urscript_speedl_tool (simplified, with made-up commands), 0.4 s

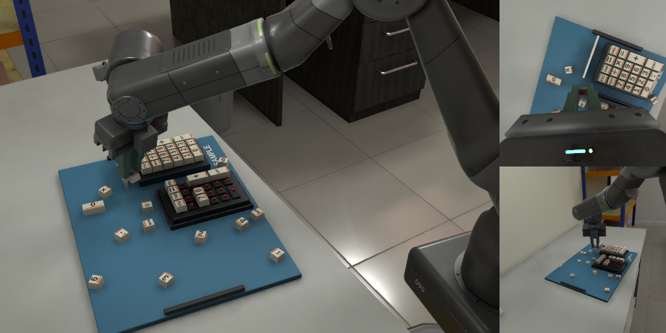R -207 610 808, -19 96 18, 69 0 73, 15. Base. Camera 685, 0 60 80, 100 1 0

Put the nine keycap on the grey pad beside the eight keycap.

speedl(in_tool([-0.142, 0.146, -0.039, -0.21, -0.01, 0.79]), a=5)
rq_move(228)
set_base([0.000, 0.000, 0.000])
